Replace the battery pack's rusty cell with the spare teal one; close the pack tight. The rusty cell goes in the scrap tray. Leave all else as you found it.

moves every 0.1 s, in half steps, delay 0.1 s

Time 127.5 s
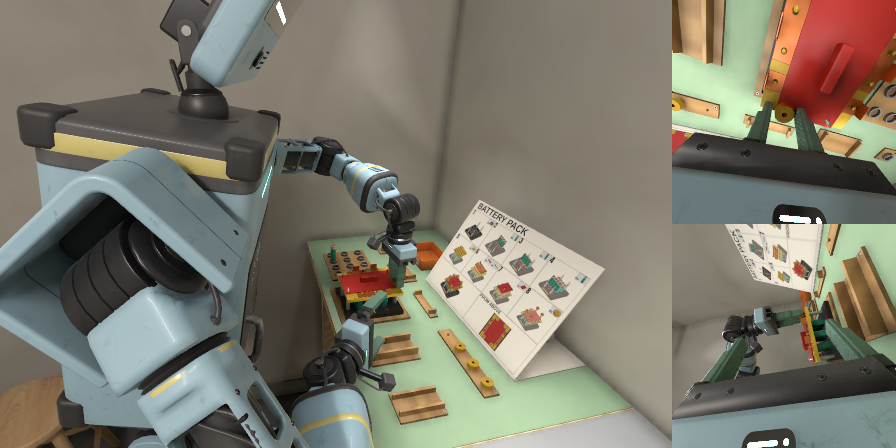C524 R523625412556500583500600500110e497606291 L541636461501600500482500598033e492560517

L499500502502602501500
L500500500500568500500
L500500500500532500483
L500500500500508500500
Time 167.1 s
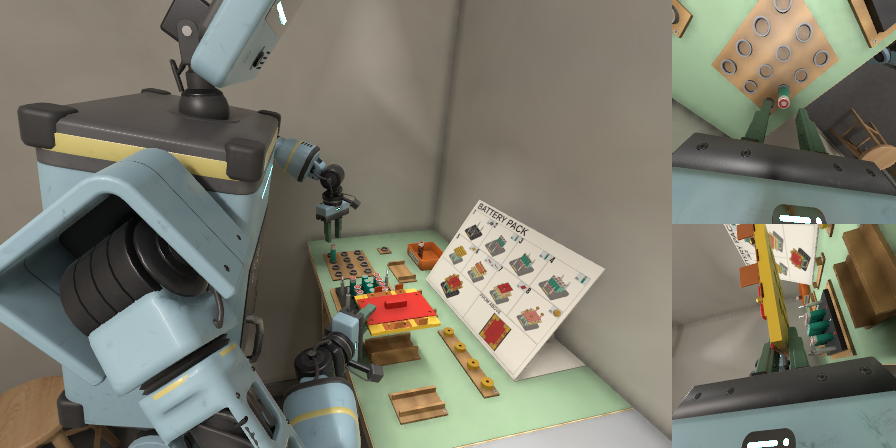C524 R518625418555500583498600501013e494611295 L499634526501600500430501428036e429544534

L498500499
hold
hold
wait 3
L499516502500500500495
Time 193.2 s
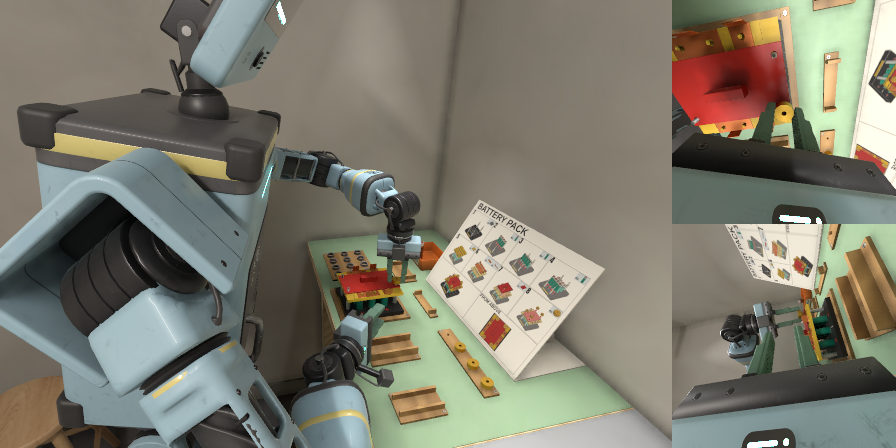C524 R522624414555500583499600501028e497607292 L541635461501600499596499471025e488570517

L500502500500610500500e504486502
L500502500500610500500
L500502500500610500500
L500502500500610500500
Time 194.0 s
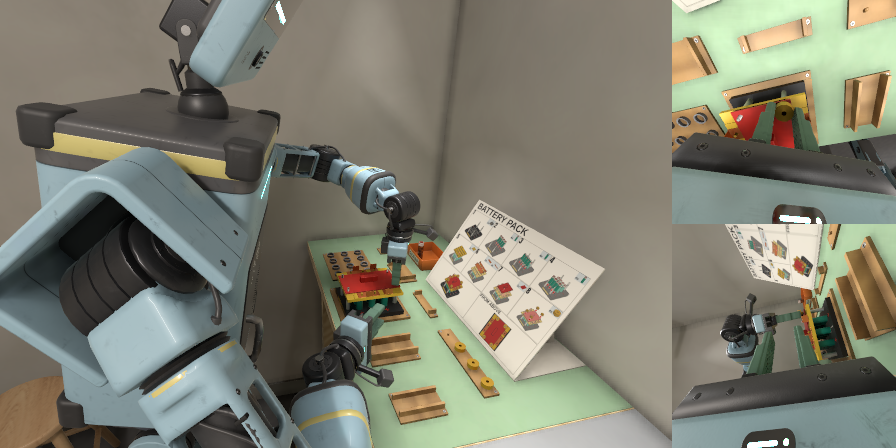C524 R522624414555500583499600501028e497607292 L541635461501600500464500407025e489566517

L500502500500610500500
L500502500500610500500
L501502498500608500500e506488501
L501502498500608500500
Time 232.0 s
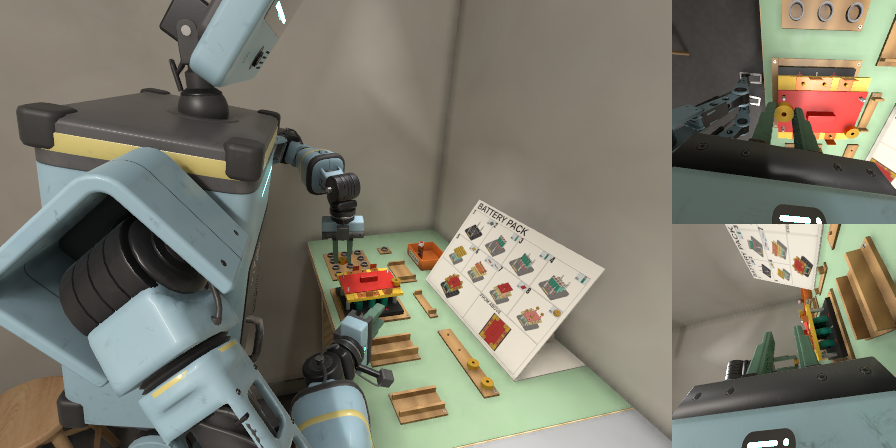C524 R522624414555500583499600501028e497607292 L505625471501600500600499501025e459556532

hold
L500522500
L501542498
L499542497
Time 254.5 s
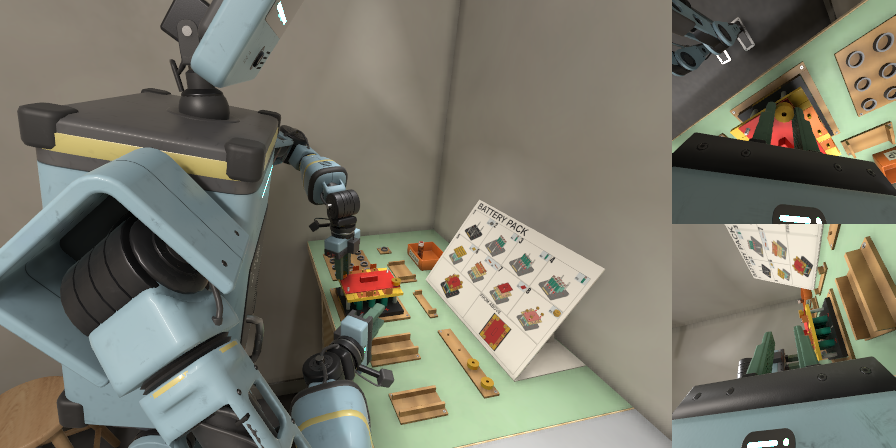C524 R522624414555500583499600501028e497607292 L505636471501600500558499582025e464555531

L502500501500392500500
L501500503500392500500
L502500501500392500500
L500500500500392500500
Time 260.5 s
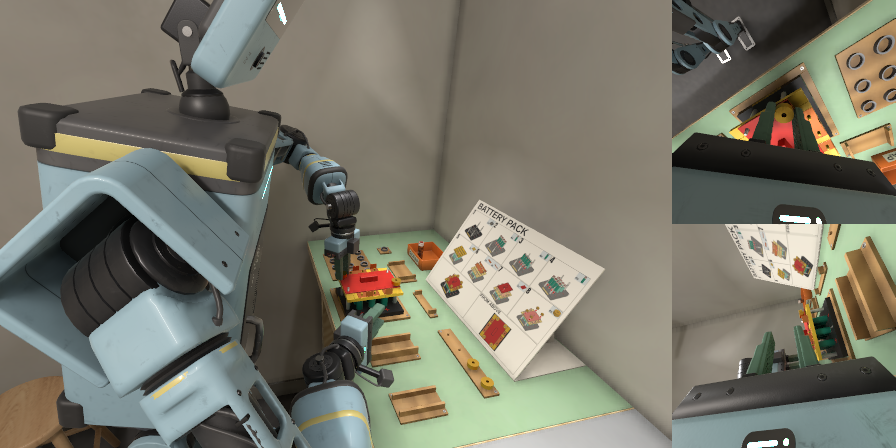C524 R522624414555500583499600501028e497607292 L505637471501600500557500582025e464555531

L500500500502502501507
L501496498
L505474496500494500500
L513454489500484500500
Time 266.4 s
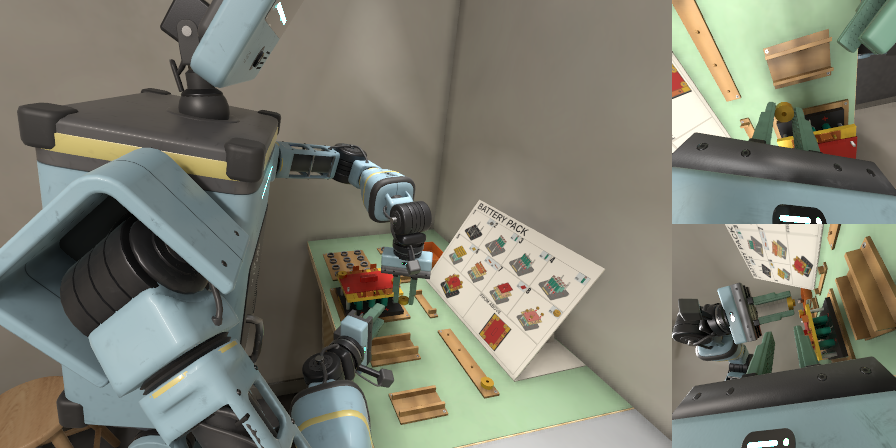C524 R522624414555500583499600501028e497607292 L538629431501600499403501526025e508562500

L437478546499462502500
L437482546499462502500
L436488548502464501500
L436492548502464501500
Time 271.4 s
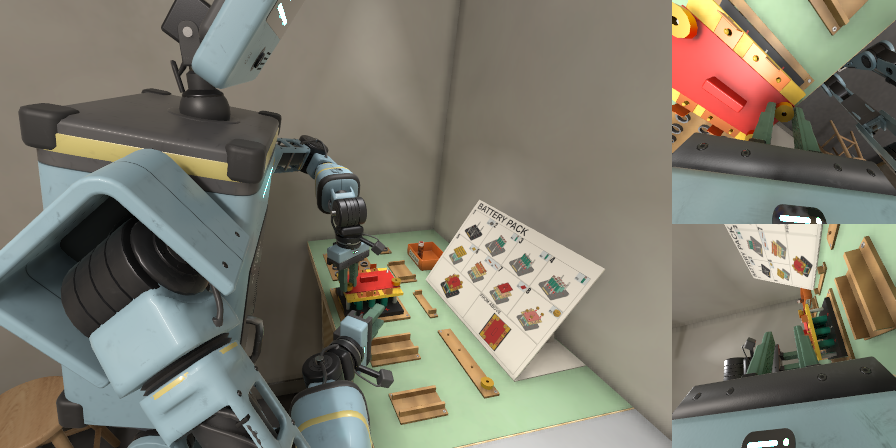C524 R522624414555500583499600501028e497607292 L508636454501600499419500441025e480561524

L500502500500610500500e509486496
L501502498501610498500
L501502498501610498500
L501502498500610500500e509488496
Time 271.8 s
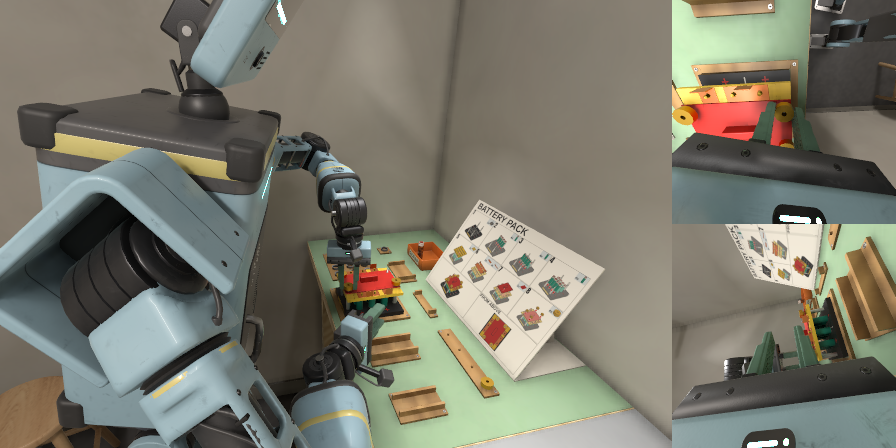C524 R522624414555500583499600501028e497607292 L508636455501600500402501519025e481559524

L501502498500610500500
L501502498500610500500
L501502498500610500500e511488497
L501502498500610500500
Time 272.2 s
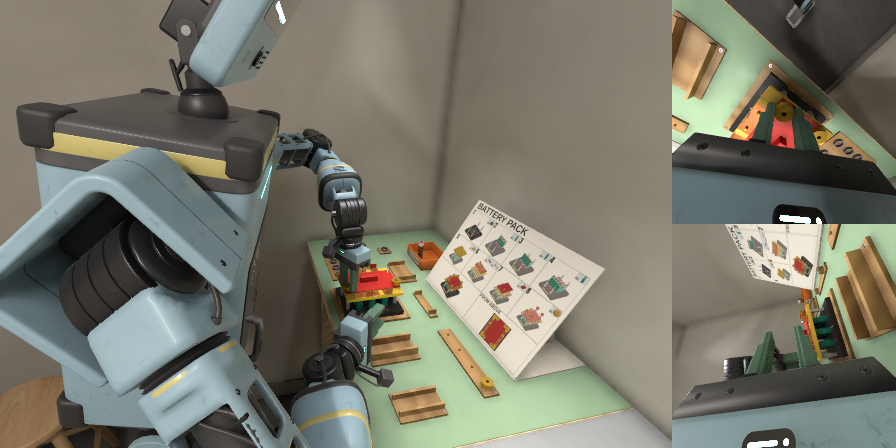C524 R522624414555500583499600501028e497607292 L508636454501600500447500585025e483556523

L501502498500610500500
L501502498500610500500e509486496
L499502497500610500500
L499502497500610500500
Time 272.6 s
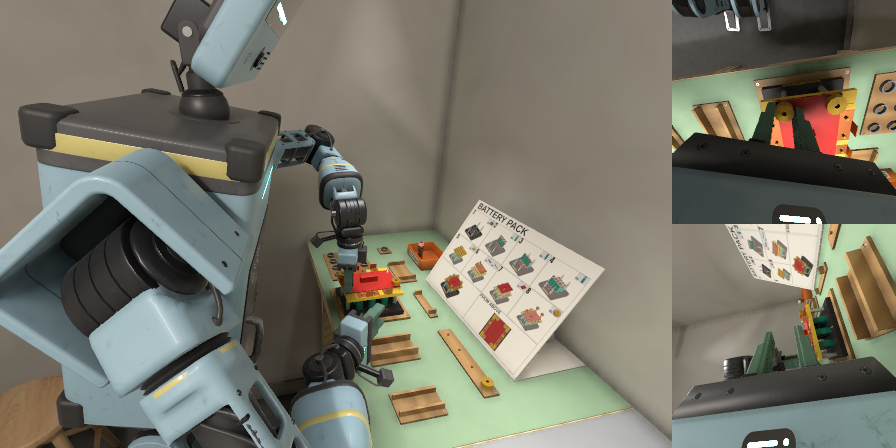C524 R522624414555500583499600501028e497607292 L508636454501600500527500596025e485554523

L499502497500602500500e510486494
L501502498500564500500
hold
hold
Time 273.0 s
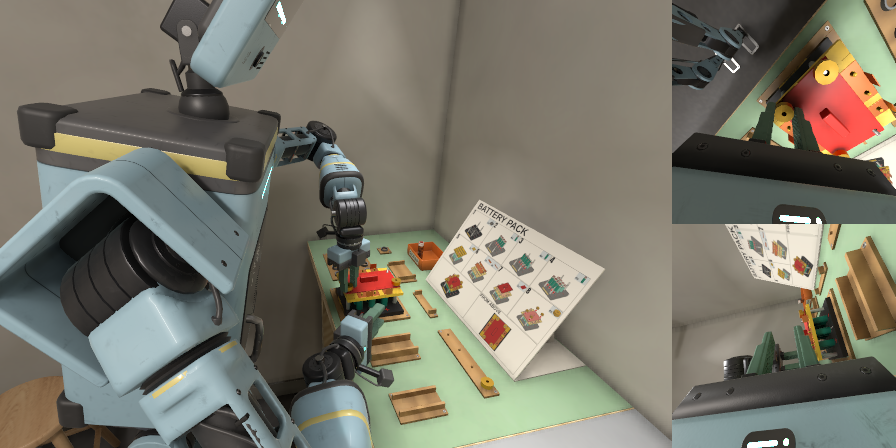C524 R522624414555500583499600501028e497607292 L508636454501600500576499565025e486551522

hold
L500502500500454500510
L500502500500408500507
L500502500500392500500
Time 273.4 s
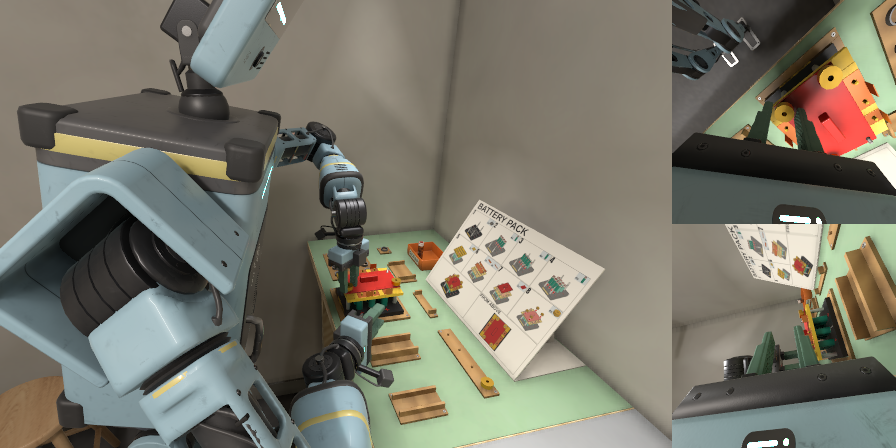C524 R522624414555500583499600501028e497607292 L508636454501600500560500580035e486551522

L500500500500392500500e495510502
L499500502500392500500
L499498502500392500500
L497500501500392500500
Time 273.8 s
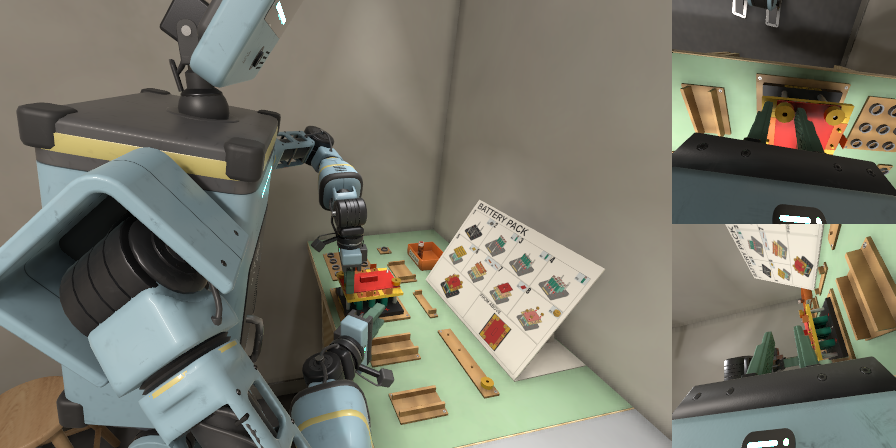C524 R522624414555500583499600501028e497607292 L508636454501600500483500598032e484554523

L500500500500392500500e496510503
L500500500500392500500
L500500500500390500500
L500500500500390500500
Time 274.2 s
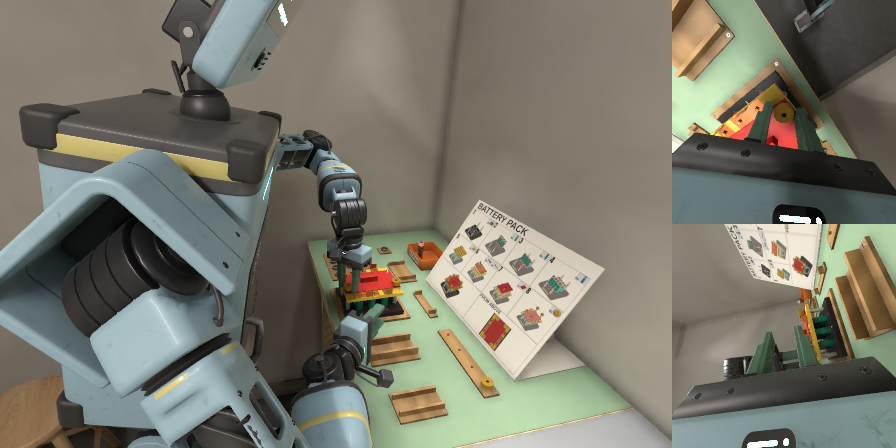C524 R522624414555500583499600501028e497607292 L508636454500600500416500555032e483557523

L500502500500392500500e496508500
L500500500500392500500
L501500498500392500500
L500500500500392500500
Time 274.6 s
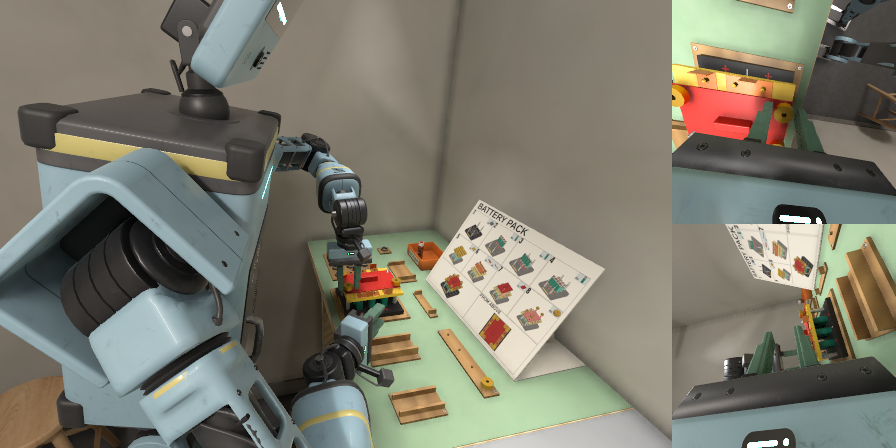C524 R522624414555500583499600501028e497607292 L508636454500600500403500476032e481560524

L500500500500392500500e495508502
L500500500500392500500
L500500500500392500500
L500500500500392500500
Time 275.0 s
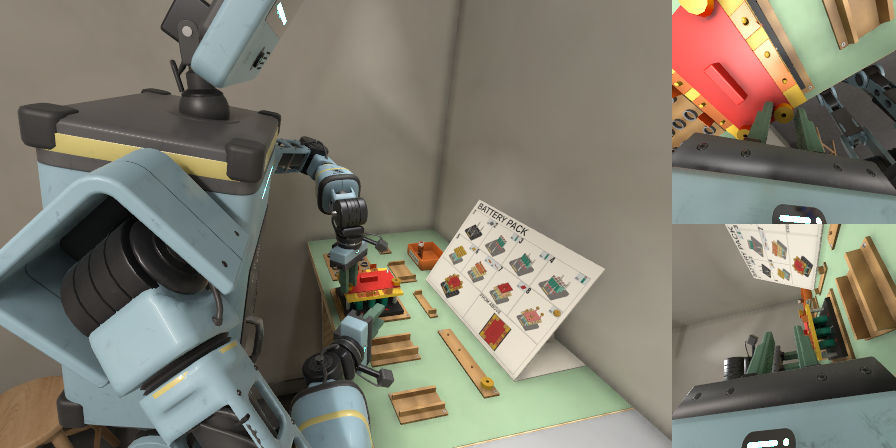C524 R522624414555500583499600501028e497607292 L508636454500600499451500413032e480562524

L500500500500392500500e496508500
L500500500500392500500
L500500500500392500500
L500502500500392500500e496508498
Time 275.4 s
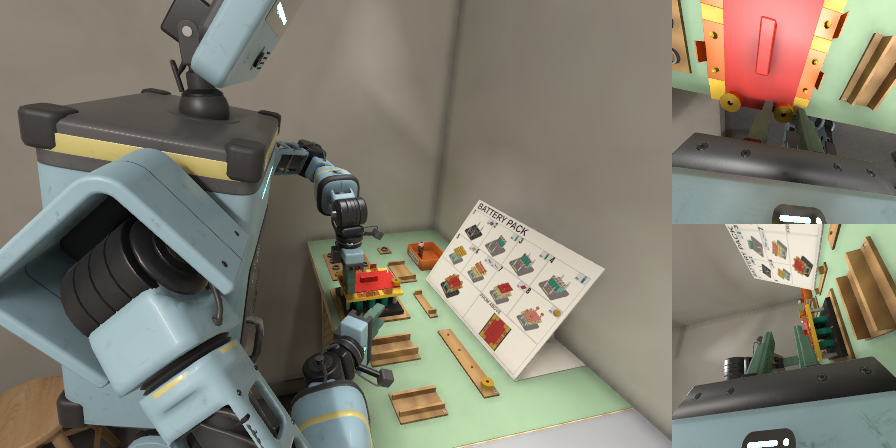C524 R522624414555500583499600501028e497607292 L508636454501600499530499405032e478564524

L500500500500392500500
L500500500500392500500
L500500500500398500500
L500500500500430500500
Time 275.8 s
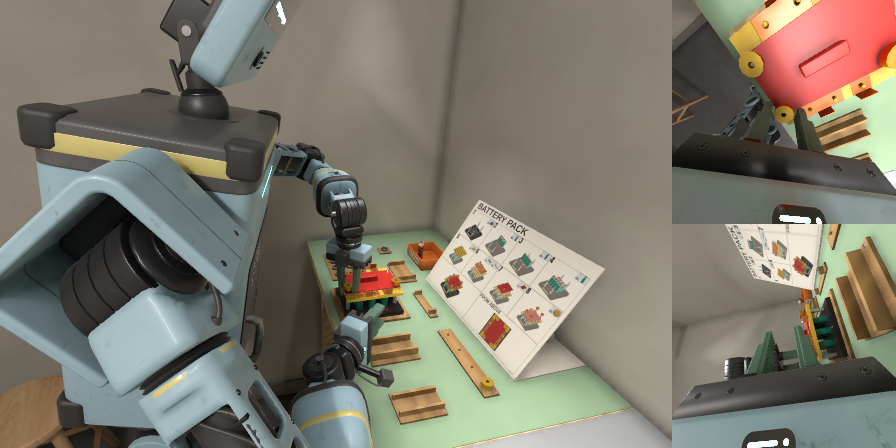C524 R522624414555500583499600501028e497607292 L508636454501600499590499456032e477567524

L500500500500468500483
L500500500500494500500
L501500498500512500500
L501500498500550500500e507490499
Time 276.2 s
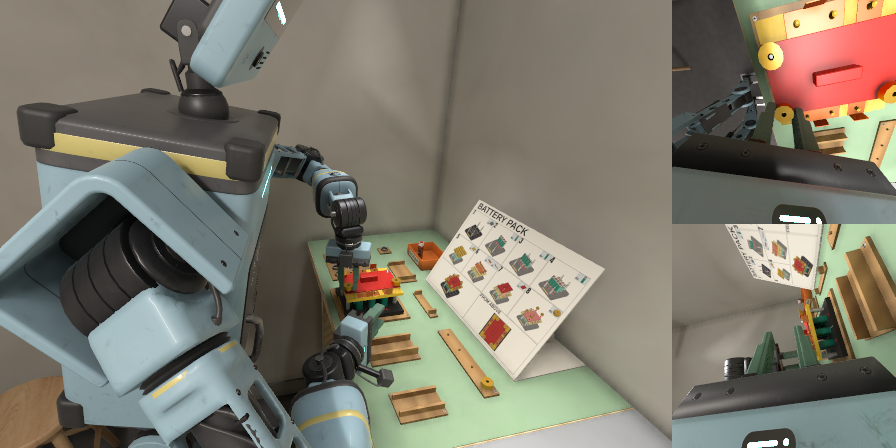C524 R522624414555500583499600501028e497607292 L508636454501600499597499476025e476568524

L500500500500588500500
L500500500500606500500
L501500498500610500500
L501500498500610500500e510486498
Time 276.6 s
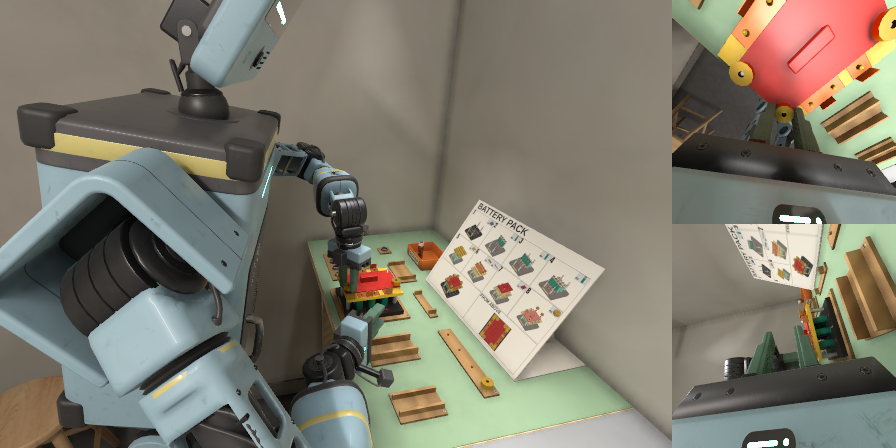C524 R522624414555500583499600501028e497607292 L508636454501600499563499422025e477566524

L501500498500608500500
L501500498500608500500
L501500498501610498500
L501500498501610498500e510486498
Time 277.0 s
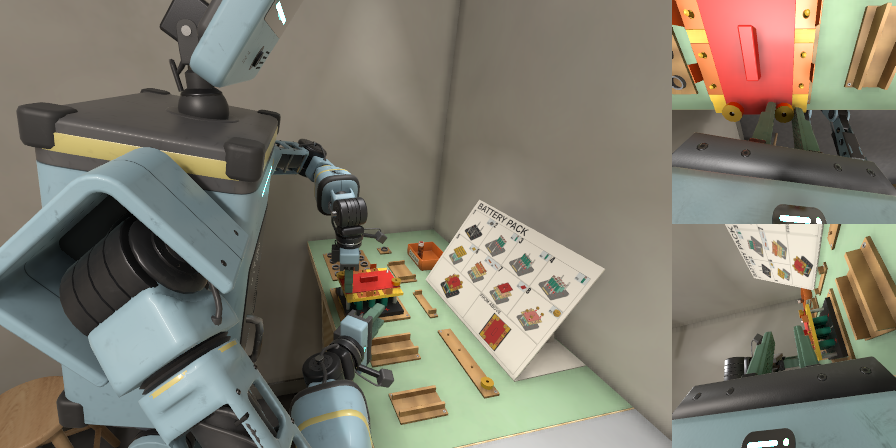C524 R522624414555500583499600501028e497607292 L508636454500600499486499401025e479564524

L501500498500608500500
L501500498500608500500
L501500498501610498500
L500500500500610500500e510486498
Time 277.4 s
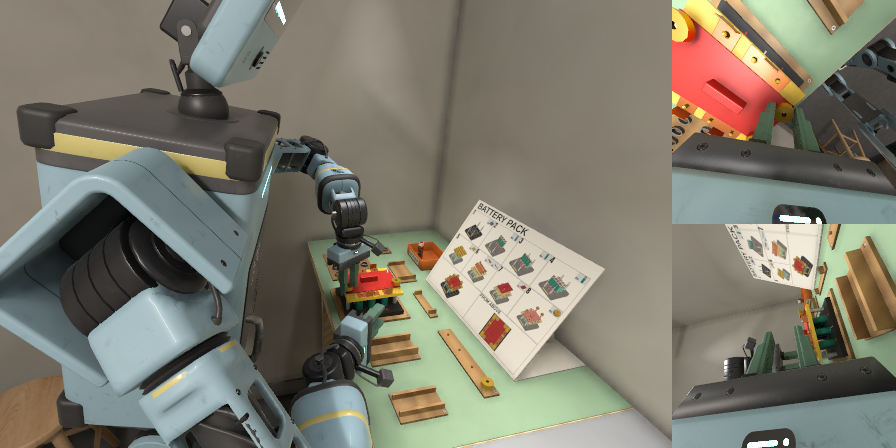C524 R522624414555500583499600501028e497607292 L508636454500600500418500442025e480562524

L500500500500608500500
L500500500500608500500
L501500498500610500500
L501500498500610500500e508486497
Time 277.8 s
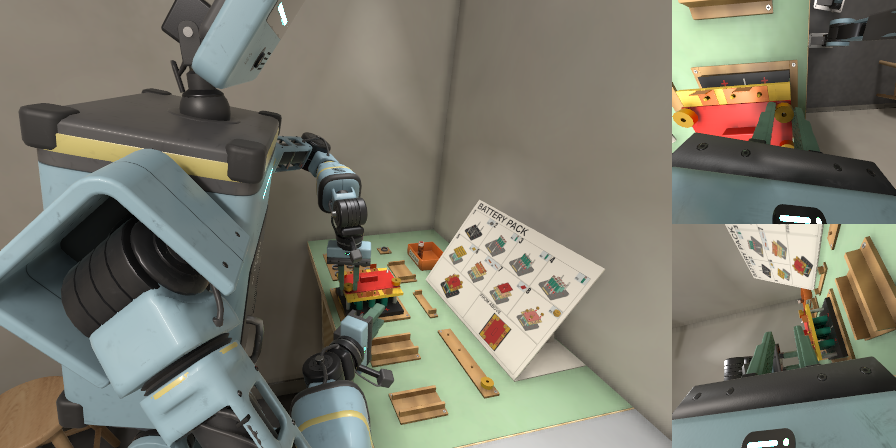C524 R522624414555500583499600501028e497607292 L508636454500600500402500520025e482559524

L500500500500608500500
L500500500500608500500
L500500500500608500500e508486497
L500500500500610500500
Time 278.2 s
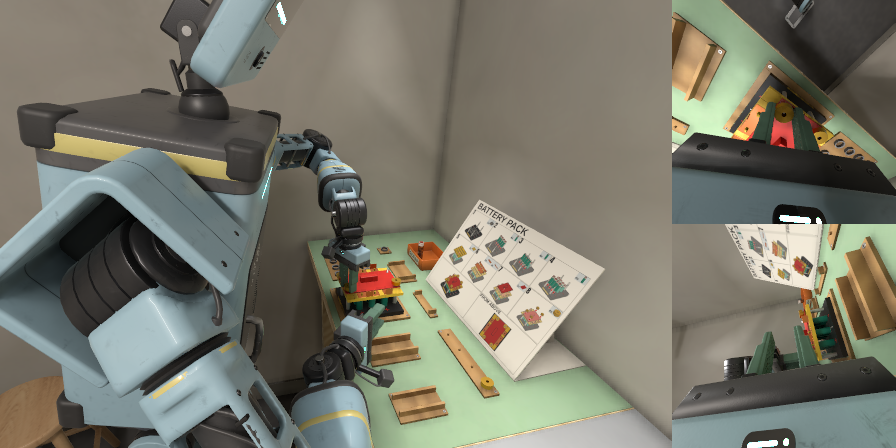C524 R522624414555500583499600501028e497607292 L508636454501600500448500586025e483557523

L500500500500610500500
L500500500500608500500e508484497
L500500500500608500500
L500500500500608500500
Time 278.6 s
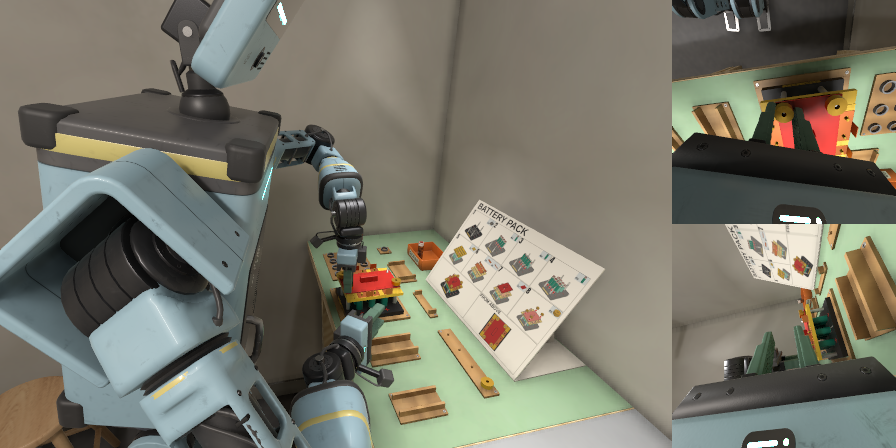C524 R522624414555500583499600501028e497607292 L508636454501600500527500596025e485554523

L500500500500602500500
L500500500500564500500e506488497
L500500500500522500500
hold
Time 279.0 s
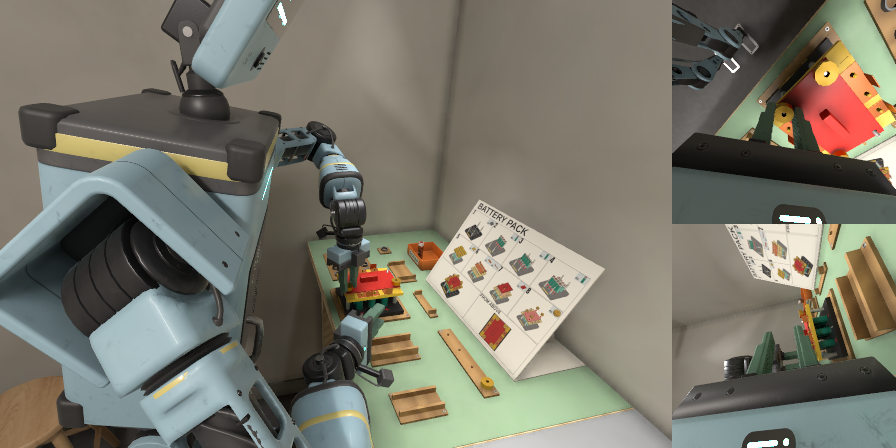C524 R522624414555500583499600501028e497607292 L508636454501600500576499565025e486551522

hold
L500500500500454500510
L500500500500410500507
L500500500500392500500
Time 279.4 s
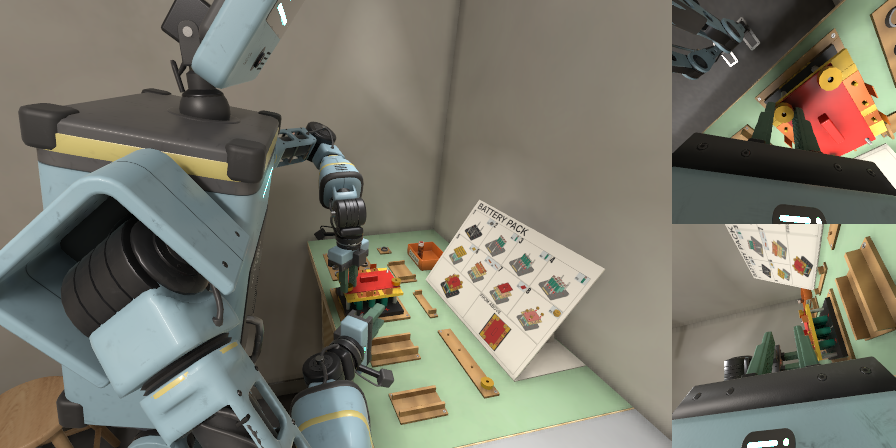C524 R522624414555500583499600501028e497607292 L508636454501600500559499580033e486551522

L500500500500392500500e495512502
L500500500500392500500
L500500500500392500500
L500502500500392500500
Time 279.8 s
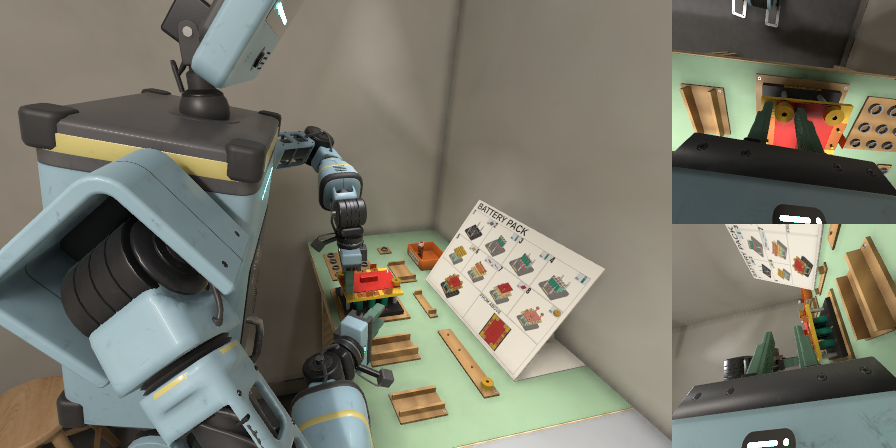C524 R522624414555500583499600501028e497607292 L508636454501600500482500598032e484555523

L500500500500392500500e495508502
L500500500500390500500
L500500500498392499500
L498502499500392500500
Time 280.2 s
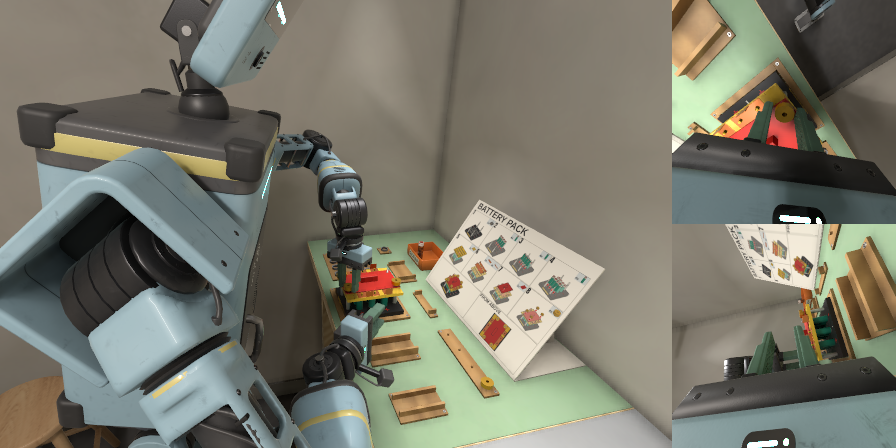C524 R522624414555500583499600501028e497607292 L508636454500600500416500554032e483557523

L498500499500392500500e497508501
L500500500500392500500
L500500500500392500500
L500500500500392500500
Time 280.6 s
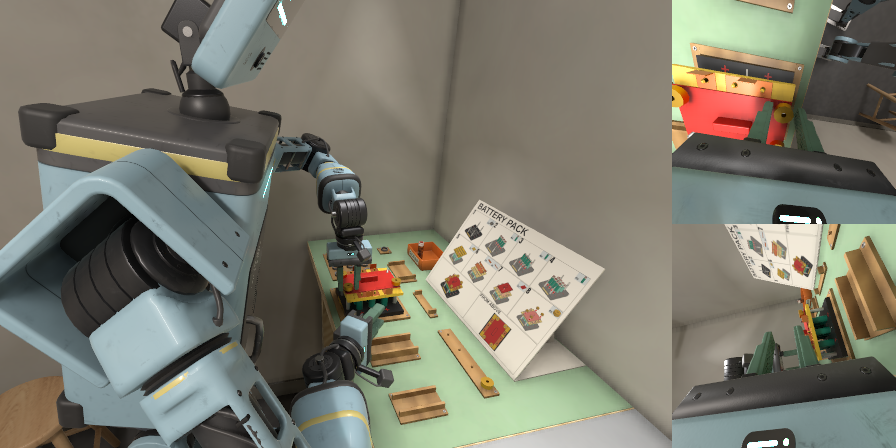C524 R522624414555500583499600501028e497607292 L508636454500600500403500476032e481560524

L500500500500392500500e496508500
L500500500500392500500
L500500500500392500500
L500500500500392500500
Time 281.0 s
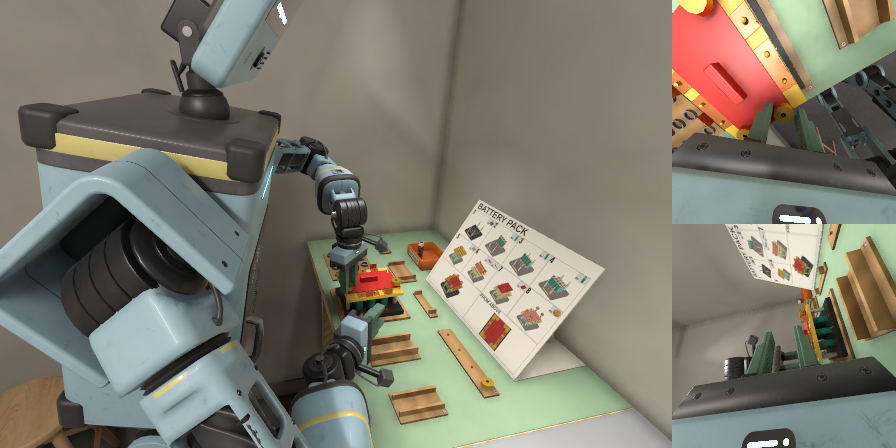C524 R522624414555500583499600501028e497607292 L508636454500600499451500413032e480562524

L500500500500392500500e496508500
L500500500500392500500
L500500500500392500500
L500500500500392500500
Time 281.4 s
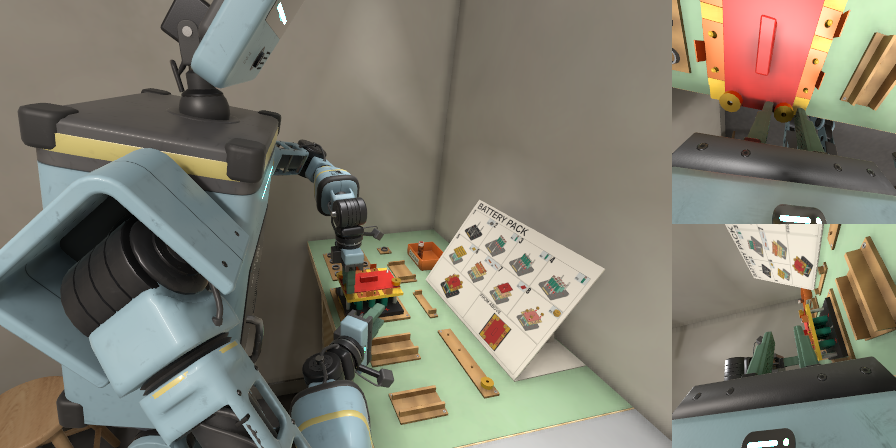C524 R522624414555500583499600501028e497607292 L508636454501600499530499405032e478565524

L500500500500392500500e496508498
L500500500500390500500
L500500500500398500500
L500500500500432500500
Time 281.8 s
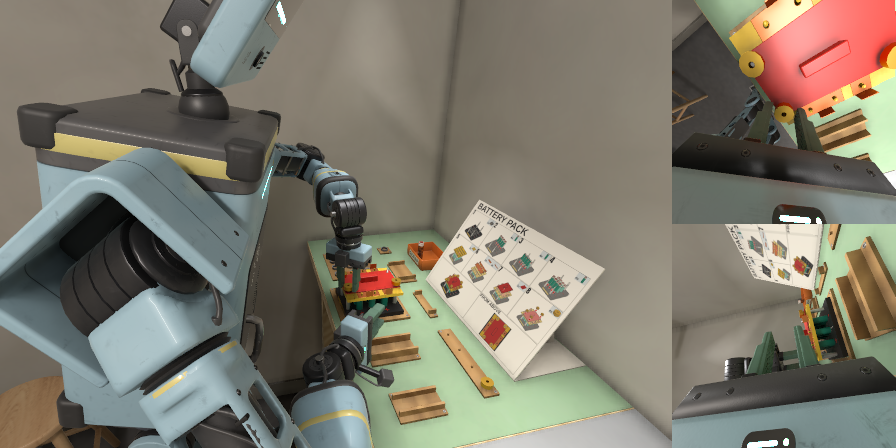C524 R522624414555500583499600501028e497607292 L508636454501600499590499456032e477567524

L501500498500468500483
L500500500500492500500
L500502500500512500500
L500500500500552500500e507490499
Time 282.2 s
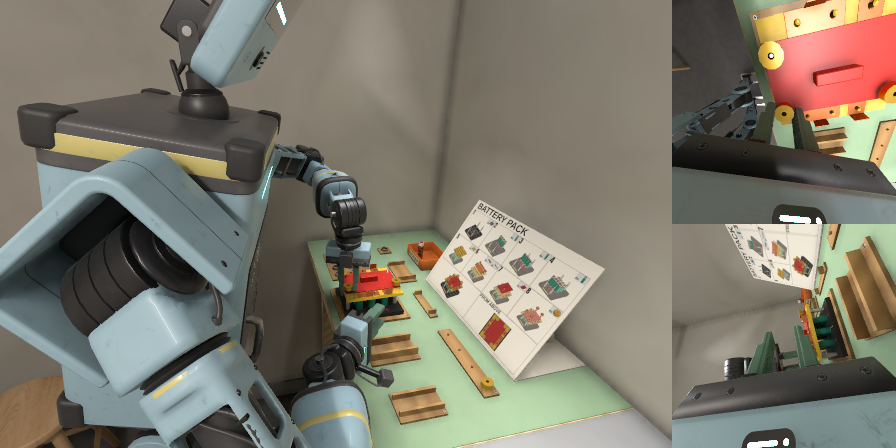C524 R522624414555500583499600501028e497607292 L508636454501600499597499476025e476568524

L500500500500588500500
L500500500500606500500
L500500500500610500500
L502502501500608500500e508486497
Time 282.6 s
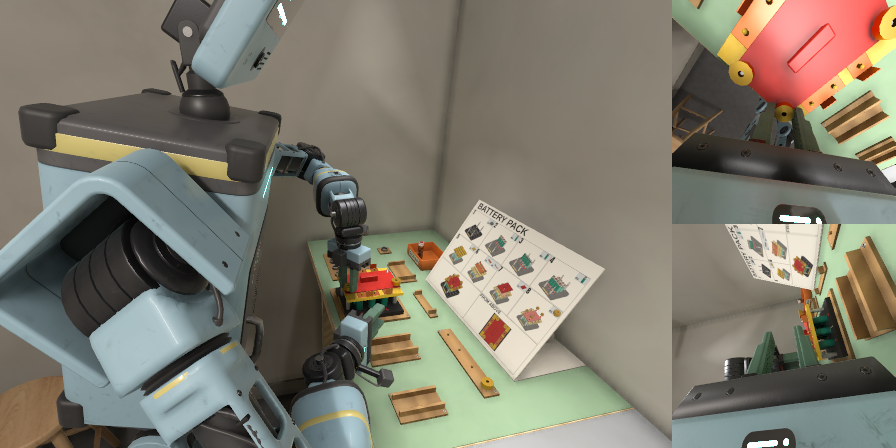C524 R522624414555500583499600501028e497607292 L508636454501600499563499422025e477566524

L502502501500608500500
L503502499501608498500
L501500498501610498500
L501500498500610500500e511486497
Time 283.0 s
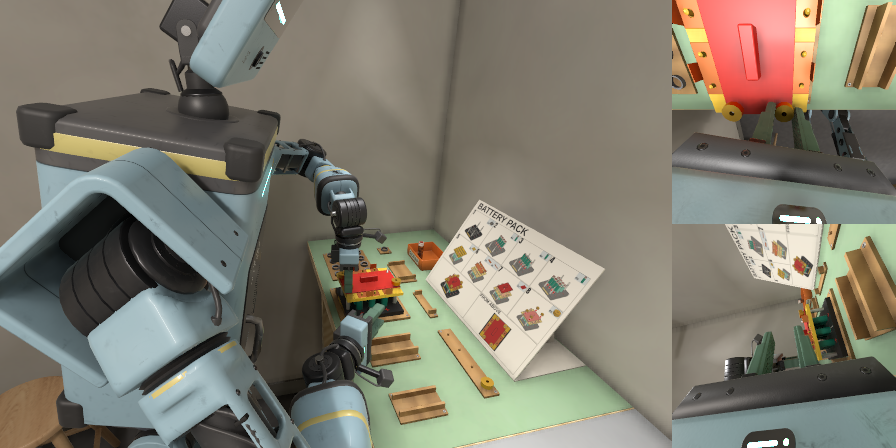C524 R522624414555500583499600501028e497607292 L508636454501600499486499401025e478564524

L501500498500608500500
L501502498501608498500
L501502498501610498500
L501500498500610500500e510486498
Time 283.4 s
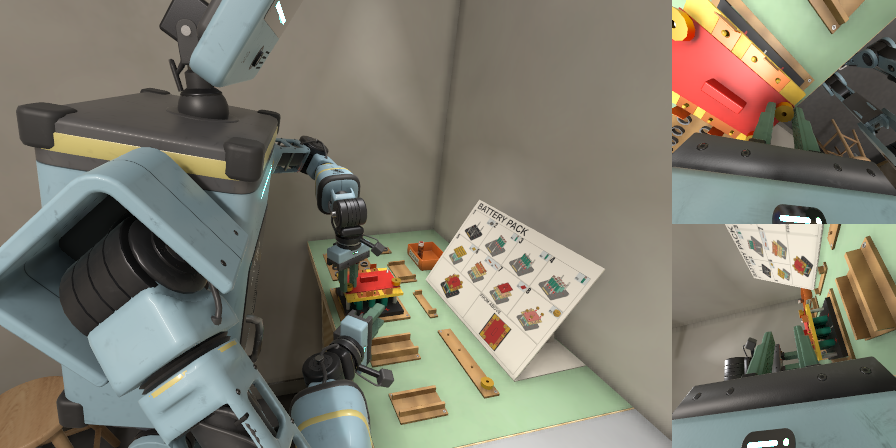C524 R522624414555500583499600501028e497607292 L508636454501600500418500442025e480562524

L501500498500608500500
L501500498500608500500
L499500497500610500500e508488497
L499500497500610500500
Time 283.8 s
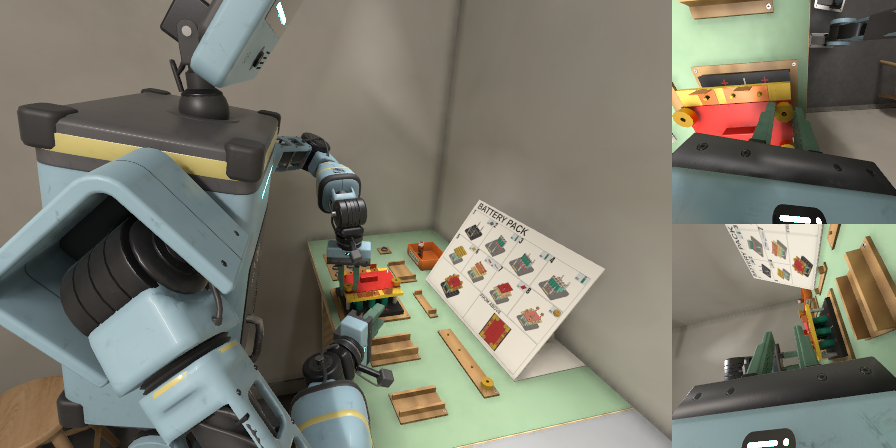C524 R522624414555500583499600501028e497607292 L508636454501600500402501520025e481559524

L499500497500610500500
L499500497500608500500e509486496
L499500497500608500500
L499500497500610500500
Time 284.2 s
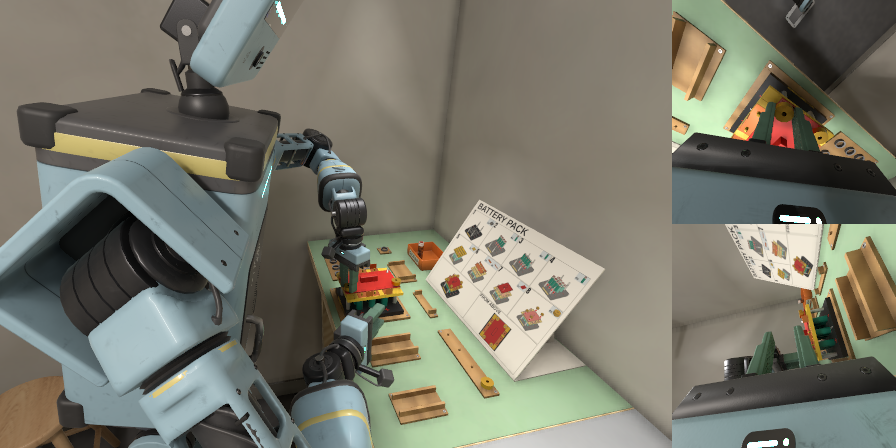C524 R522624414555500583499600501028e497607292 L508636454501600500448500586025e483556523

L498500499500610500500
L498500499500608500500e511484497
L498500499500608500500
L498500499500610500500
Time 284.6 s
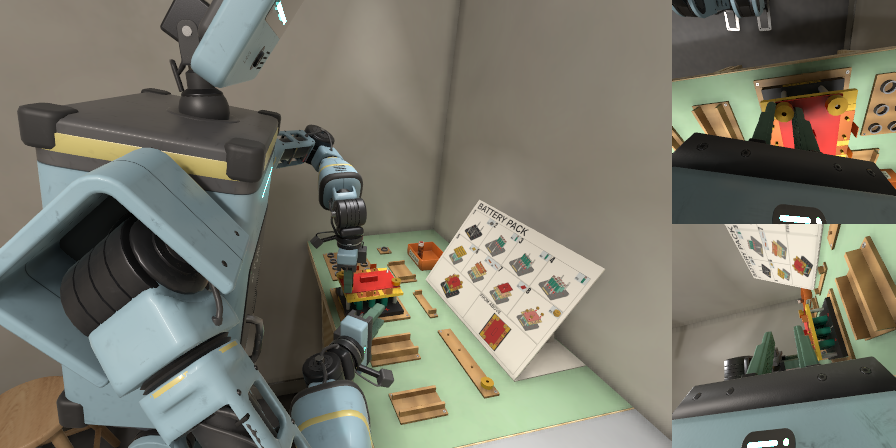C524 R522625414555500583499600501028e497607292 L508636454501600500527500596025e484554523

L498502499500602500500
L498500499500564500500
hold
hold
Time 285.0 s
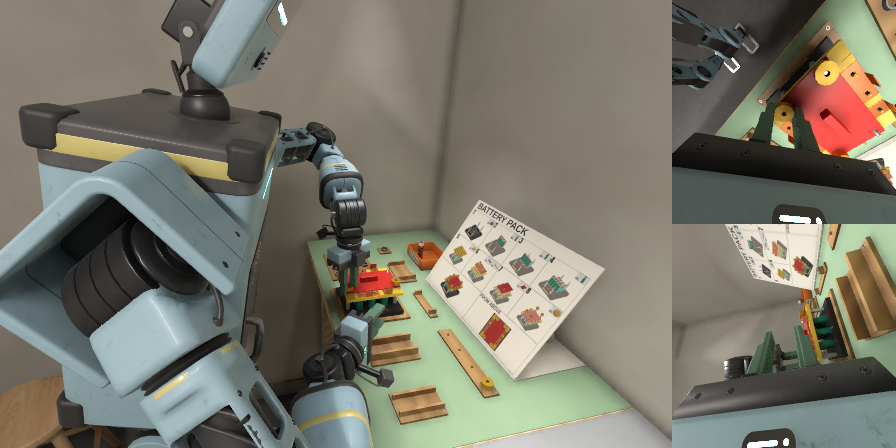C524 R522624414555500583499600501028e497607292 L508636454501600500576500565025e486552522

hold
L500500500500454500510e501500498
L500500500500408500507
L500500500500392500500
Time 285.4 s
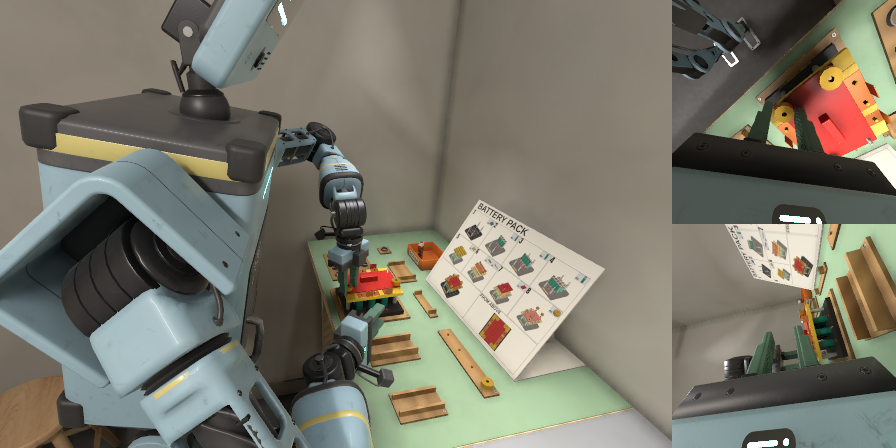C524 R522624414555500583499600501028e497607292 L508636454501600500560500580034e486552522

L499502502500392500500
L500500500500392500500e495512502
L500500500500392500500
L500500500500392500500
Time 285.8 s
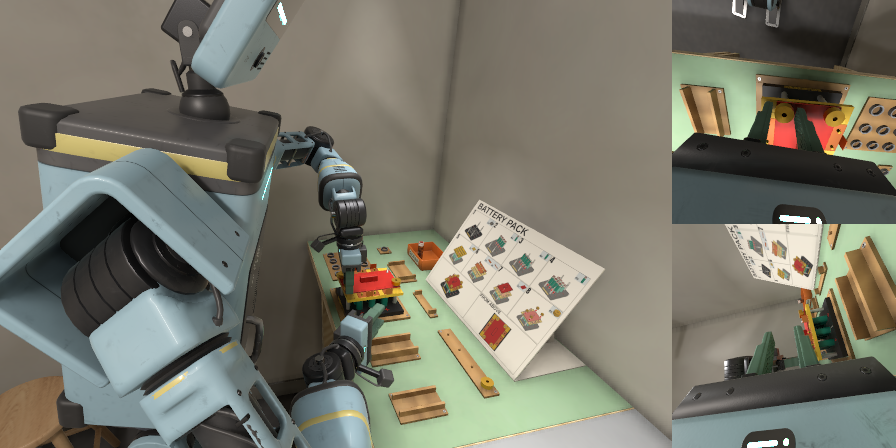C524 R522624414555500583499600501028e497607292 L508636454501600500483500598032e484555523

L500500500500392500500
L500500500500390500500e495508502
L500500500500390500500
L500500500500392500500
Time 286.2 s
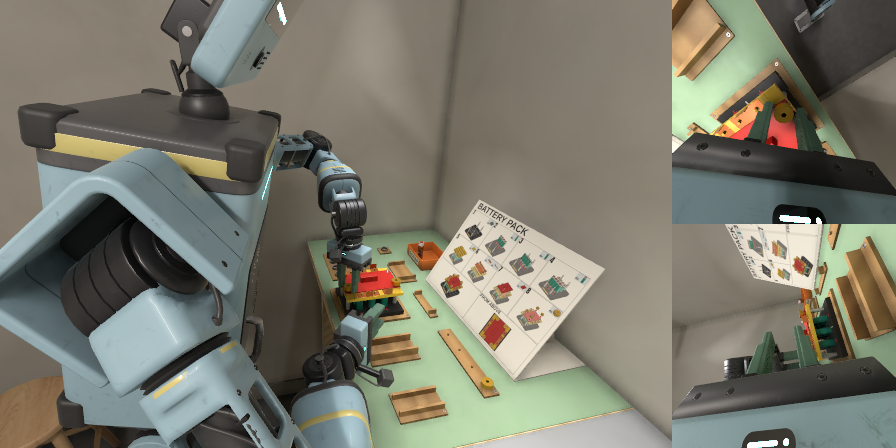C524 R522624414555500583499600501028e497607292 L508636454501600500416500554032e483558523

L500502500500392500500
L500500500500392500500e495508502
L500500500500392500500
L500500500500392500500
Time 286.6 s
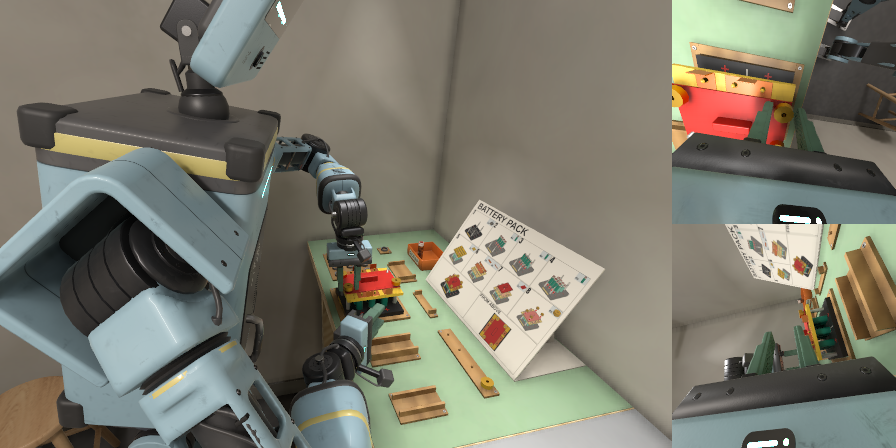C524 R522624414555500583499600501028e497607292 L508636454500600500403500476032e481560524

L500500500500392500500
L500500500501392498500e495508502
L500500500501392498500
L501500498500392500500
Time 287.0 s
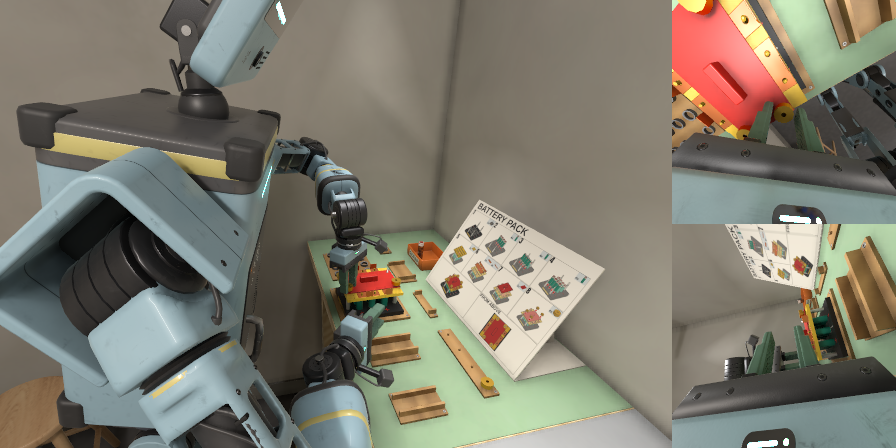C524 R522624414555500583499600501028e497607292 L508636454501600500451500413032e480563524

L500502500500392500500e495510502
L500500500500392500500
L500500500500392500500
L500500500500392500500e495508502
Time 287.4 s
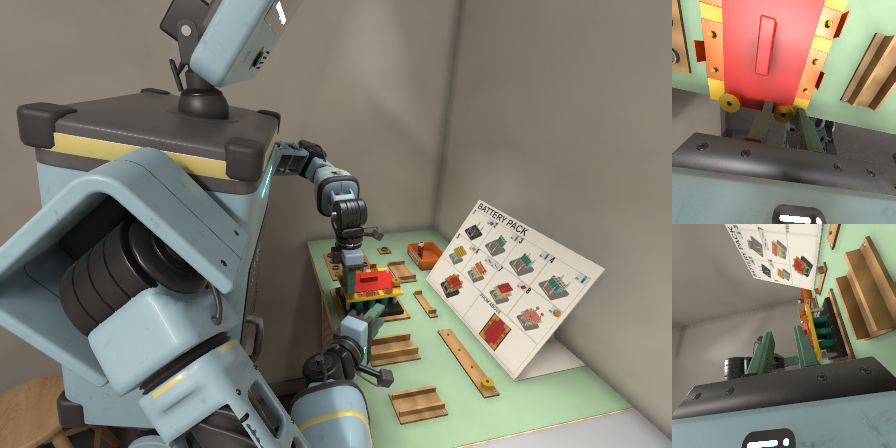C524 R522624414555500583499600501028e497607292 L508636454501600500530499405032e479565524

L500500500500392500500
L500500500500392500500
L500500500500398500500
L500500500500430500500
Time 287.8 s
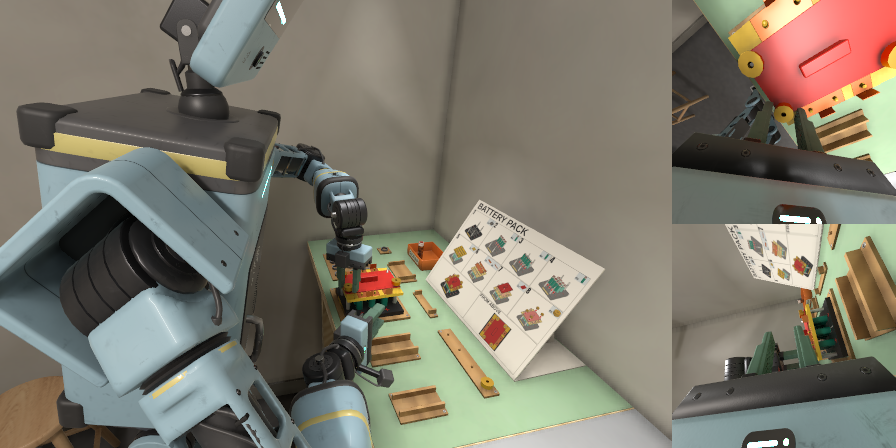C524 R522624414555500583499600501028e497607292 L508636454501600500590499456032e477567524

L500500500500468500483
L500500500500494500500e504494502
L500500500500512500500
L500500500500550500500
